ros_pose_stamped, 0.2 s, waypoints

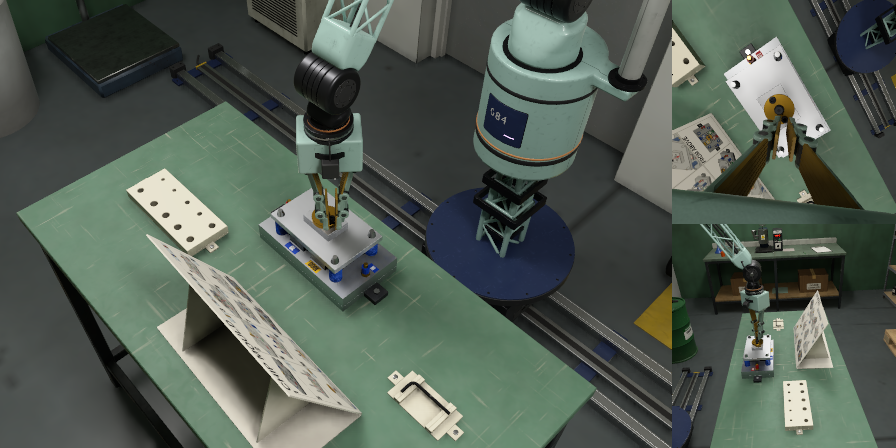R 768 29 153, -1 1 -100, -76 65 1, 11. Base. Camera 1390 741 1198, -44 -50 -75, -74 67 -1
pose: {position: {x: 0.7682, y: 0.0292, z: 0.1532}, orientation: {x: 0.420, y: -0.908, z: -0.004, w: 0.002}}
gripper: {position: 0.0114}
base: {forward: 0.0000, left: 0.0000, turn_left: 0.000}

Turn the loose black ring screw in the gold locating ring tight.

pose: {position: {x: 0.7690, y: 0.0293, z: 0.1532}, orientation: {x: 0.428, y: -0.904, z: 0.001, w: 0.000}}
gripper: {position: 0.0264}
base: {forward: 0.0000, left: -0.0001, turn_left: 0.000}
